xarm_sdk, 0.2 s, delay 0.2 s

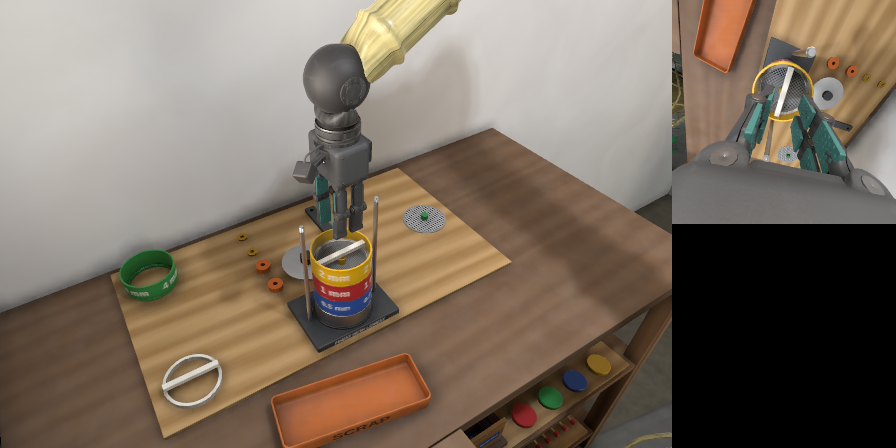R 671 -248 237, 1 0 -100, 70 -72 1, 32. Base. Camera 552 348 748, 16 -74 -65, -98 -18 -3
arm.set_servo_cartesian([671.4, -248.1, 237.3, 179.6, -0.2, 44.1])
arm.set_gripper_position(245)
base.move(0.0, 0.0, 0.0)

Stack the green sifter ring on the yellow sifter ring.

arm.set_servo_cartesian([735.5, -248.6, 281.3, 179.9, -0.3, 51.1])
arm.set_gripper_position(351)
